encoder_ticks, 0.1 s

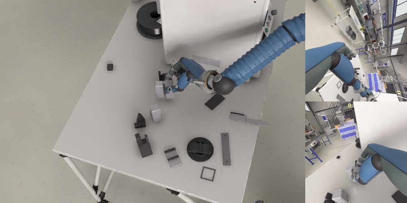R joints 99 22 50 73 47 58 -15, 984 -281 1124, 64 22 -74, 33 -95 0, 15, tips 26 47 197, 28 105 199, 11 72 101, -18 68 90. L joints 141 61 5 142 -34 51 62, 615 261 1323, 59 -81 3, -75 -53 40, 154, tips 26 17 196, 37 -167 199, 7 -168 200, -22 -169 194. Torso joints 479. Camera 669 531 2386, 24 -48 -85, -94 -32 -9
3177,2300,2620,2881,2577,2708,1874,15,26,47,197,28,105,199,11,72,101,-18,68,90,3658,2746,2110,3660,1661,2630,2753,154,26,17,196,37,-167,199,7,-168,200,-22,-169,194,479

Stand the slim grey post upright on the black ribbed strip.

3194,2298,2625,2984,2566,2800,1941,0,29,68,191,31,84,193,11,72,101,-18,68,90,3657,2744,2111,3660,1663,2631,2753,154,26,17,196,37,-167,199,7,-168,200,-22,-169,194,479
